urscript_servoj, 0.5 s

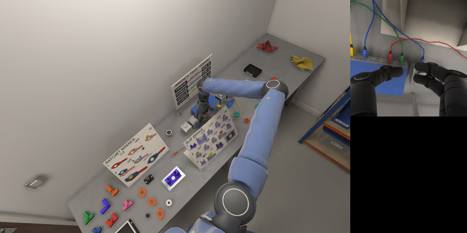R joints 90 87 -112 93 -66 2 11, 533 -785 935, 2 5 -100, 11 99 6, 23, tips 0 -23 159, 15 22 160, -15 22 160. Torso joints 871. Base. Camera 105 -117 2245, 40 -35 -85, -81 -57 -14
servoj([1.5647, 1.5257, -1.9569, 1.6175, -1.1548, 0.0266, 0.1974])
rq_move(217)
set_thumb([0.000, -0.023, 0.159])
set_index([0.015, 0.022, 0.160])
set_middle([-0.015, 0.022, 0.160])
set_torso([0.871])
set_base([0.000, 0.000, 0.0000])

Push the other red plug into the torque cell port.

servoj([1.6235, 1.4231, -2.0025, 1.8275, -1.1962, -0.1020, 0.1150])
set_thumb([0.000, -0.023, 0.158])
set_index([0.015, 0.023, 0.160])
set_middle([-0.015, 0.021, 0.160])
set_base([0.000, 0.000, -0.0007])
